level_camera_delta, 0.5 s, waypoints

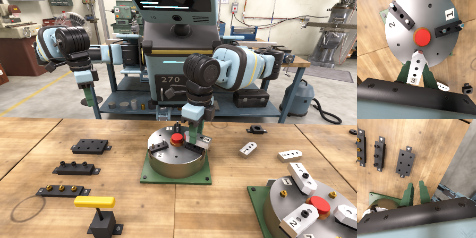R -315 309 591, 0 100 0, -50 0 87, 16. L 59 349 446, 0 100 0, 51 0 86, 32. Base. Camera 480, 1 54 84, 100 -2 0

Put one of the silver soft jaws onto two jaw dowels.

R500500500 L500508500500500500469 B500500500
